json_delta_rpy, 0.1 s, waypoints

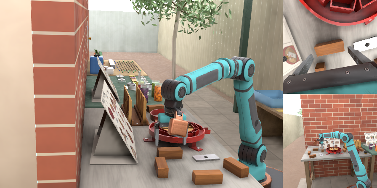R 735 440 73, 0 0 -100, -100 3 0, 110. Camera 1168 1720 594, -22 -95 -23, -98 22 4

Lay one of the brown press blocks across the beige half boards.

{"arm": {"position": {"x": 1.3, "y": 1.1, "z": -19.9}, "rotation": {"roll": 0.1, "pitch": -0.1, "yaw": 0.0}}}
